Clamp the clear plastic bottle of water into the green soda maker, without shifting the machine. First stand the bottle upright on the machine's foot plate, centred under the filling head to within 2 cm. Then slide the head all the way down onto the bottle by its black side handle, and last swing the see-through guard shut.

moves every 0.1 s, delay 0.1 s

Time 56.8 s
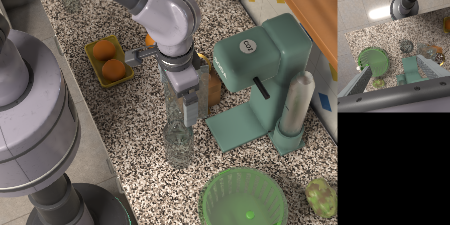C560 R493757402500600500458500591110e425649415

hold
R500502499499498499500
R500505497498494498500
R500512495496487497500
R501519492493480495500
R502524490491473493500
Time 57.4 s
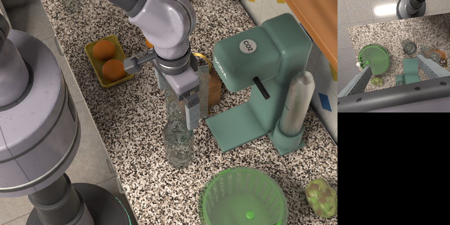C560 R493761400504600495445506583110e425649415

R502527489490468491500
R502529488490466489500
R501529488490465489500
R501528489491465490500
R501527491492464490500
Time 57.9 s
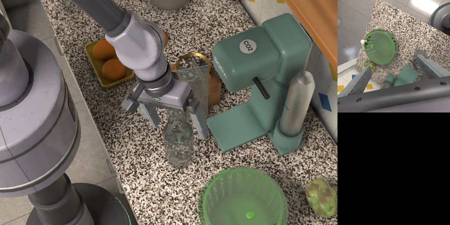C560 R494777393526595486410530532110e426650414

R500527492492464490500
R498527494493464490500
R496526496495464490500
R495525498495465489500
R494525499496465488500
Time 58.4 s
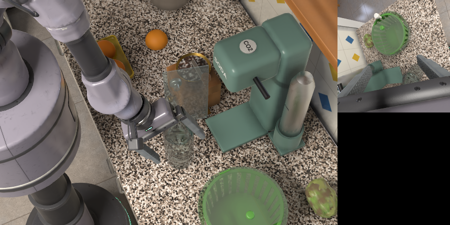C560 R493792390549587500418545465110e434656403

R492525501496466487500
R491524502497467486500
R490523503497468484500
R489522504496469482500
R489522505496470481500
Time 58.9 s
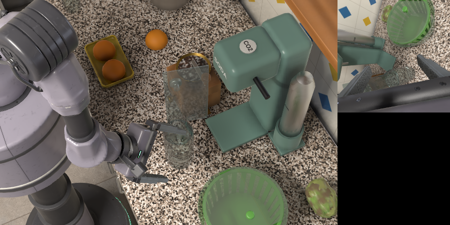C560 R488805392561574528470555422110e442673379

R488522507496471480500
R488523509496471479500
R489524510495472478500
R490525511494473477500
R491527514494473477500
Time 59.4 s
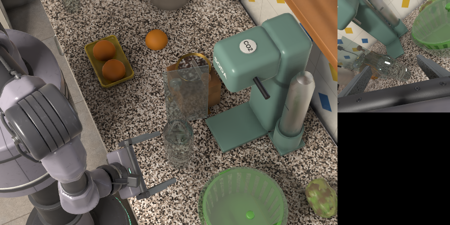C560 R483818397563553557538543418110e441699358

R493530515493474477500
R497530514493476478500
R500527513494479480500
R502521510496484485500
R503514507497490491500
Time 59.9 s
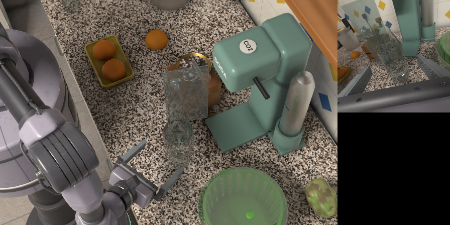C560 R481833405550538577582507443110e444726354

R502508504498495495500
hold
hold
R500500500
R502502504
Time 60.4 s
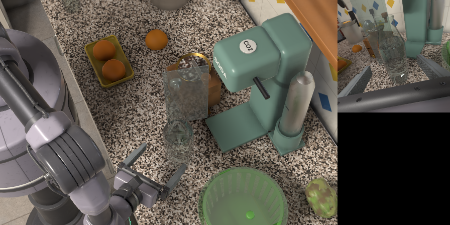C560 R482836406547537580586500449110e446731356

R505504509
R509507516
R511510523
R512511525
R512510525
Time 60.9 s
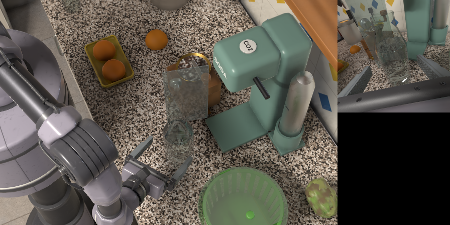C560 R486840415547537580586500449110e451734361

R511510524
R510509521
R508507516
R505504511
R502502505
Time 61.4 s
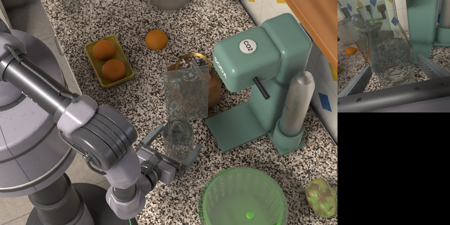C560 R492845425547537580586500449110e459739371

hold
hold
R500500500500500500469
hold
hold
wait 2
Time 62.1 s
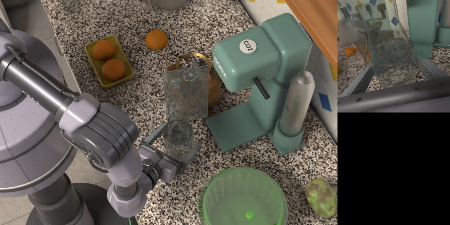C560 R493845426547537580586500449091e459740372

R500500500500500500496
hold
R500500500500500500495
R500499500
R501495499
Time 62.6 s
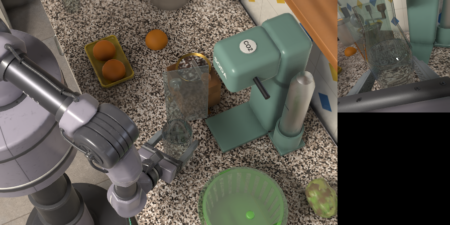C560 R493845426547537580586500449082e459740372

R502490498
R505485498500502500500
R509482499500503500500
R517487502500505499500
R524494505501509499500
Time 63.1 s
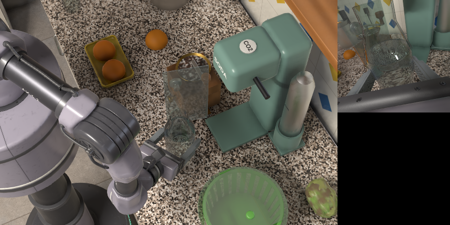C560 R495840425549538578585500447082e461734373

R528498505501511500500
R528499504500510500500
R522498503500508500500
R513498501500505500500
R506498500
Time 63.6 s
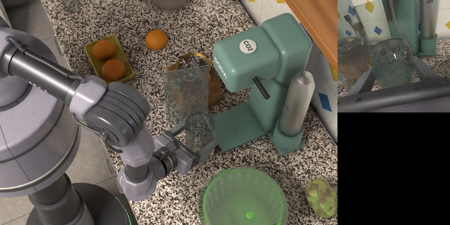C560 R510839427562538569574500433082e466733381

hold
hold
hold
R502499503
R506499507501499500500
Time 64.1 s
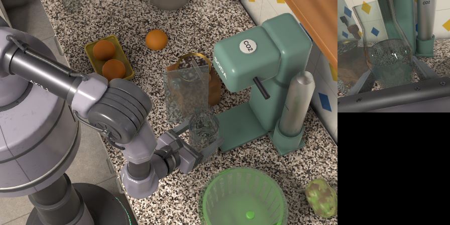C560 R511839427563538568573500432082e466733382

R512498514501496500500
R519498520500495499500
R523499525499494499500
R525499526500494500500
R524498525500496500500
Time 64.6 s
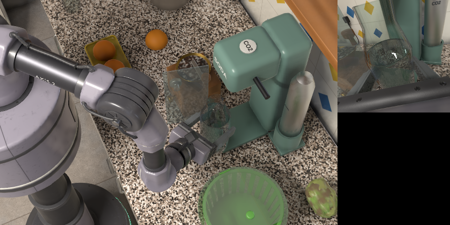C560 R520839436557538573578500438082e470735390

R522498523500498499500
R519498519500499499500
R516499516
R512500511
R507502507
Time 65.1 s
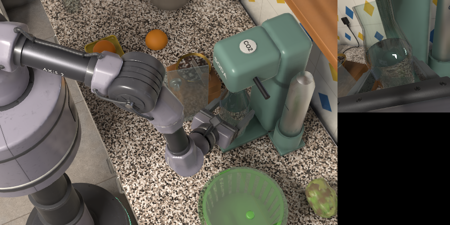C560 R533840448554537576582500442082e473738401

R503504503
R501503500
R500501499
hold
hold
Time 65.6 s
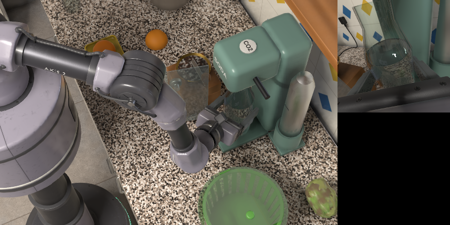C560 R535841450554537576581500442082e473740404

R499502499500500500519
hold
hold
hold
hold
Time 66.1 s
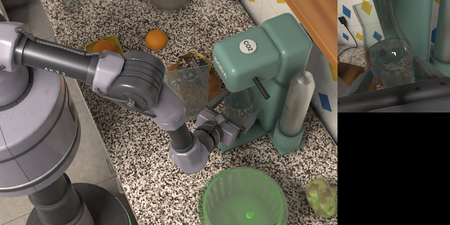C560 R535842450554537576581500442101e473741403

R500500501
R498500498
R495499492
R489496482
R482492472
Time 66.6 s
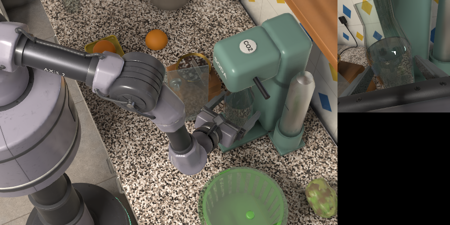C560 R534842448554537575581500442101e473740402

R478483466501500501500
R477472464502501503500
R480462464507506508500
R486457465514511515500
R493458470520515520500
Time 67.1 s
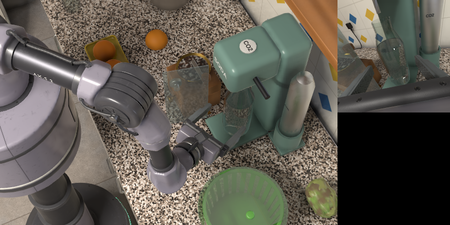C560 R522830431556537574578508437101e469727386

R499462475524517523500
R503465480527518524500
R506467483528518523500
R507469484528517522500
R507470485528516521500
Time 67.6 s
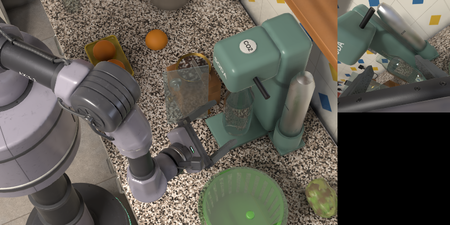C560 R520809417567527569541564435101e462712377

R509470487529515520500
R512470491530515520500
R518471498527514517500
R523475508523513513500
R527482517517511509500
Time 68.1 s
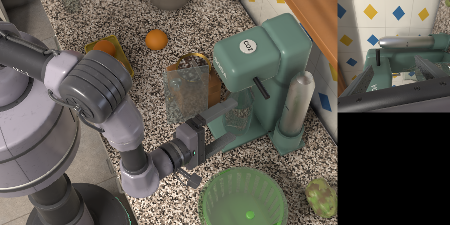C560 R526793411578517560497597476101e460703378

R529489524509508504500
R527494527503505501500
R524496526501504500500
R520497521500504500500
R515498515
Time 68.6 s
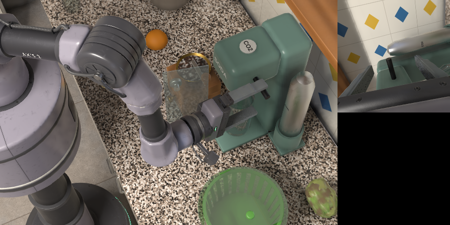C560 R543787424585514551487599495101e467699396

R509499510
R504500504500501499500
hold
hold
R500500500500500500460
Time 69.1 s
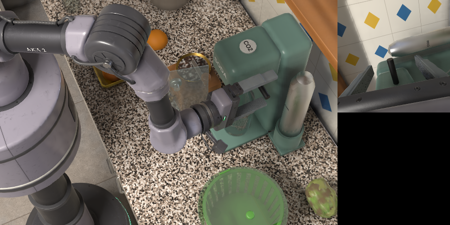C560 R546786427586513549488599495101e468700399

R501500500500500500460
R501500500500500500460
hold
R500501501500500500460
R500500500500500500460
R500500500500500500460
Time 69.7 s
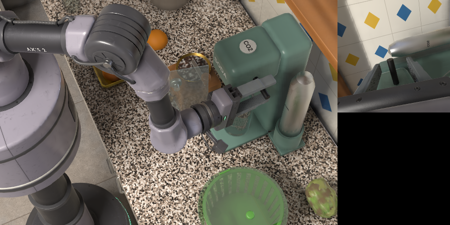C560 R546786427586513549488599495061e469700399

R500501500500500500460
R500505500500500500460
R500511500500500500471
R500522500
R500529500
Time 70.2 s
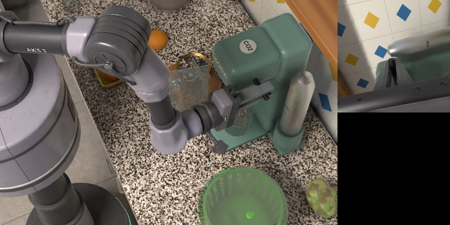C560 R547788427586513549488599495013e469702399

R500533500
R499534500
R499532500
R499530500
R499524500
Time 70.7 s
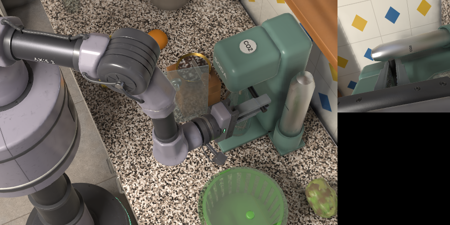C560 R547803427586512550489599495013e472717398

R499517500
R499511500
hold
hold
R499508500499501502525
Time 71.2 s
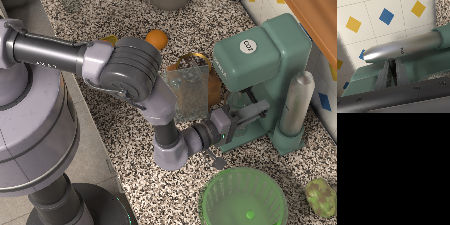C560 R547808427586512550489599495013e473722398

hold
hold
hold
hold
hold
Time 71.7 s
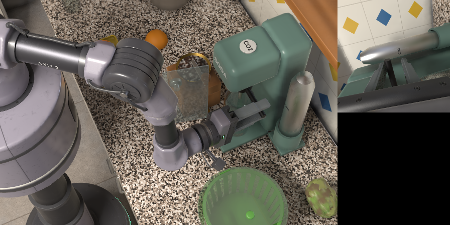C560 R546810427586513549488599495038e473723398

R497497498
R493493494
R483492488500501501500
R472494482499503502500
R468496480498509503500
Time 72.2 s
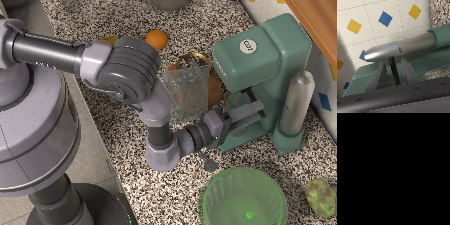C560 R540807424587515547486599494038e472719395

R470499481497516505500
R473503483497520508500
R476504486497522509500
R477504487497523509500
R476505488498524509500
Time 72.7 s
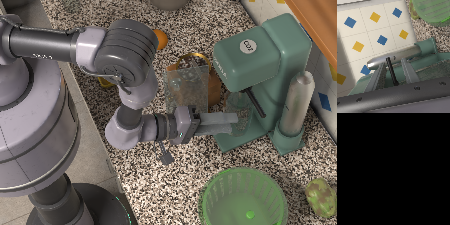C560 R524808415594529516471596497038e471710399

R473505489499525509500
R470504491499526510500
R465504494500527511500
R460504498502529511500
R454503506502528510500
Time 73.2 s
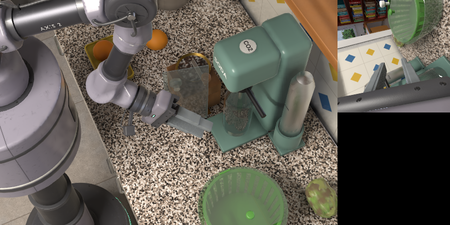C560 R505810411582549470455587518038e471700436

R449502518502526509500
R450501529503521506500
R453500540502514504500
R457499545500509502500
R459499547500506501500
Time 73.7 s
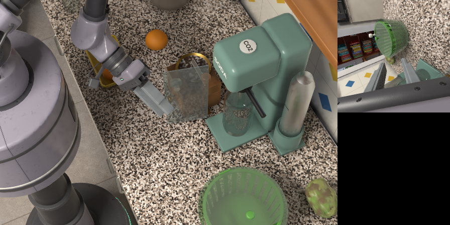C560 R482810427565557450456582536038e454694469

R466499548501504502500
R476498548
R493497545
R512496541501499502500
R524496531501497502500
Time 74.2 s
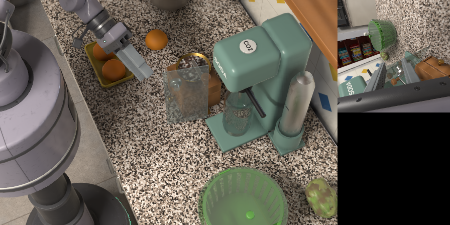C560 R472809453562558447456581538038e430690489

R526497514501496502500
R521498496502496501500
R515499480502496500500
R513499470501495501500
R513500466501493502500
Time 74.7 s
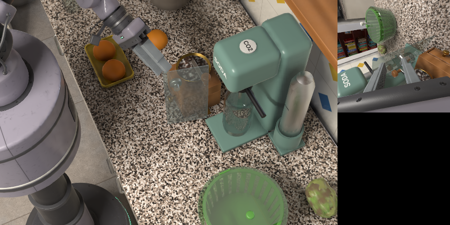C560 R483807452564561453451579536038e436686482

R515500467501492502500
R519501469501492502500
R523501472502492502500
R528500476501492503500
R532501481501492503500
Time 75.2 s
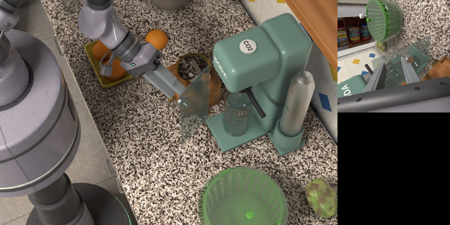C560 R492807436567565466442576530038e451684465

R535501487501491503500
R535500493501491503500
R532500498501492502500
R526500501501493502500
R519500502500495501500
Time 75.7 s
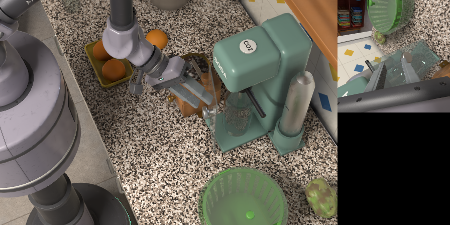C560 R509808430568570479433571521038e459681445

R512500501500498500500
R505500501
hold
hold
R494500493500500500540
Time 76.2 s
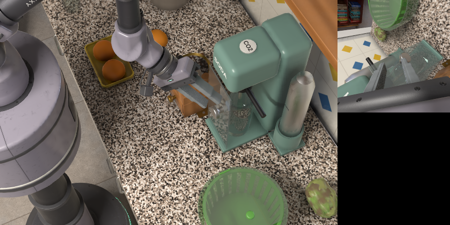C560 R513808430568571481432571519038e459680441

R488500483500500500540
R484500467500500500540
R482500454500500500540
R487500447500500500540
R495500448500500500540
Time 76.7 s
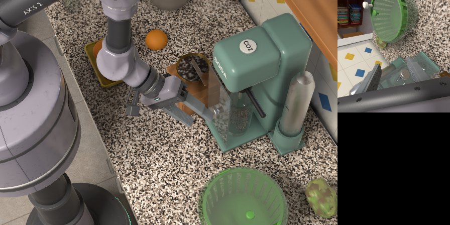C560 R505808414568571481432571519072e461680430

R498501459500500500532
R499500473
R500500487
hold
hold
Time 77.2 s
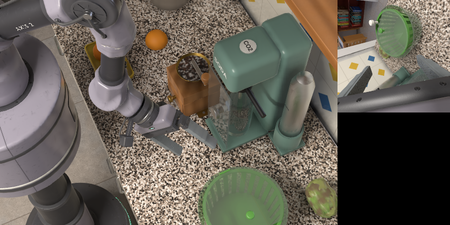C560 R503808398568571482432571519110e461680410

hold
hold
hold
hold
hold
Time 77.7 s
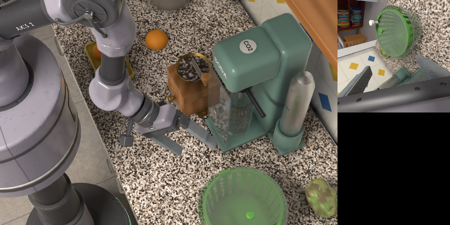C560 R503808398568571481432571519110e461680410

hold
hold
hold
hold
hold
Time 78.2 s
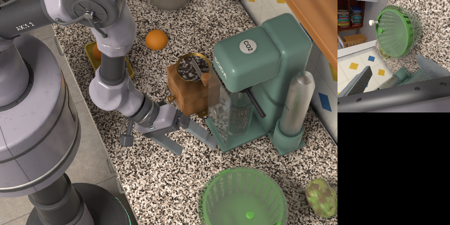C560 R503808398568571481432571519110e461680410

done
